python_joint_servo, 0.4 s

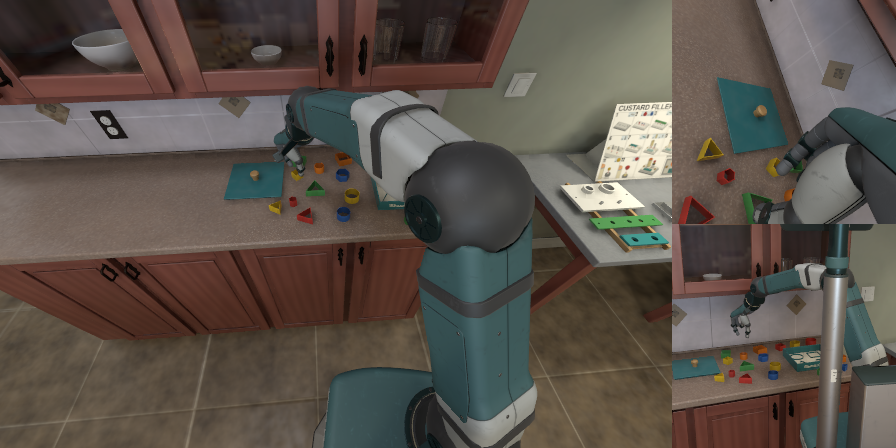R joints -34 22 86 34 -16, 578 349 1136, 12 -12 -99, 70 72 0, 20, tips 15 22 125, 15 71 125, 6 44 74. Torso joints 633. Base. Head 6 50. Camera 17 181 1581, 64 7 -76, 11 -99 0
arm.servo_j([-0.585, 0.381, 1.503, 0.595, -0.273])
arm.gripper.move(0.020)
arm.move_thumb(0.015, 0.022, 0.125)
arm.move_index(0.015, 0.071, 0.125)
arm.move_middle(0.006, 0.044, 0.074)
torso.move(0.633)
base.move(0.000, 0.000, 0.000)
head.move(0.106, 0.867)

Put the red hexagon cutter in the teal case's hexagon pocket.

arm.servo_j([-0.586, 0.380, 1.493, 0.607, -0.272])
arm.move_thumb(0.016, 0.022, 0.125)
torso.move(0.591)
